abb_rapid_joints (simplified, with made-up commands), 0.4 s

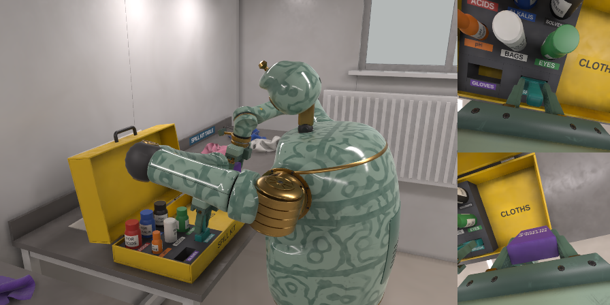R joints 135 63 -119 134 -115 91 -138, 405 -255 175, 21 1 -98, 0 -100 -1, 68. L joints 111 7 -108 112 109 -88 133, 402 -17 84, 21 1 -98, 3 -100 -1, 36. Torso joints 288. Base. Camera -159 943 667, 42 -86 -30, -90 -43 -1
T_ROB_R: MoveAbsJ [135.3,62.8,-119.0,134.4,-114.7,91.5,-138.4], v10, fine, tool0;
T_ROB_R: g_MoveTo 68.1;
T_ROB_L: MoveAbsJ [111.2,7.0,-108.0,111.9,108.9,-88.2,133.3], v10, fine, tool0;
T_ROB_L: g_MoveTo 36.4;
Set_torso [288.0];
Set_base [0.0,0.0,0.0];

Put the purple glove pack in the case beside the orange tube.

T_ROB_R: g_MoveTo 56.4;
T_ROB_L: MoveAbsJ [115.3,7.3,-106.1,113.4,113.7,-89.3,133.7], v80, fine, tool0;
Set_base [0.0,0.2,0.0];
